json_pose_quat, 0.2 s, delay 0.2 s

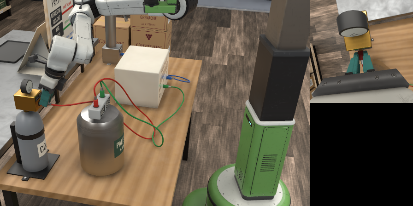R 805 150 308, 36 -10 -93, -25 -97 0, 15. Base. Camera 524 1347 1016, -8 -85 -52, -100 7 3
{"arm": {"position": [0.805, 0.150, 0.308], "rotation": [0.026, 0.974, -0.126, 0.186], "gripper": 0.015}, "base": [0.000, 0.000, 0.000]}

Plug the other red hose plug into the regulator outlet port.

{"arm": {"position": [0.818, 0.147, 0.309], "rotation": [0.023, 0.972, -0.127, 0.196], "gripper": 0.000}}
